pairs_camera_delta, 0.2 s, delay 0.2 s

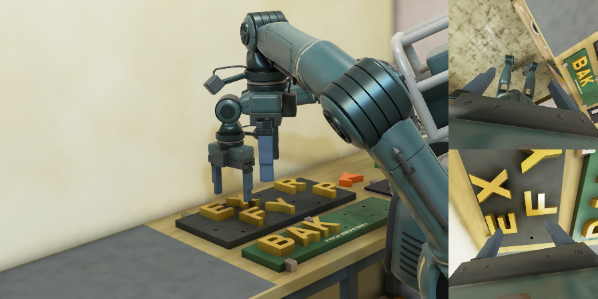R 20 105 1630, 4 96 26, 73 15 -67, 87. L 74 21 1082, 5 96 26, 14 -27 95, 110. Base. Camera 604, -5 -96 -26

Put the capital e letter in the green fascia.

R: position x=-55 y=+5 z=+29 rotation rx=+0.4 ry=+5.0 rz=+2.3 | L: position x=+0 y=+0 z=+0 rotation rx=+0.0 ry=+0.0 rz=-0.1 | base forward=+0 left=+0 turn_left=+0.0
